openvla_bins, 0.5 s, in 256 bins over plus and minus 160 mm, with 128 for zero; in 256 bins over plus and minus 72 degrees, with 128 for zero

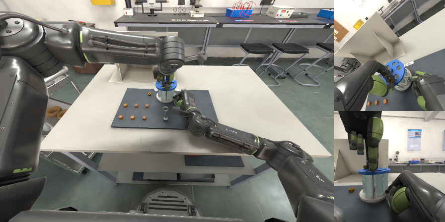R 41 -67 599, -52 -9 85, 35 -93 12, 0, tips 21 44 81, 17 51 125, 6 43 74, -10 41 66, -22 39 60. L -2 -112 521, -2 61 79, 23 77 -59, 8, tips 16 -35 124, 24 -58 125, 6 -58 125, -9 -41 57, -22 -41 52. Base. Head 2 48. Camera 1274, 0 -67 -74

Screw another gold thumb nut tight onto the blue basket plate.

128 128 128 128 128 128 1 128 128 128 128 128 128 128 128 128 128 128 128 128 128 128 127 129 127 128 189 195 0 128 128 128 128 128 128 128 128 128 127 127 127 128 127 127 128 128 128 128 128
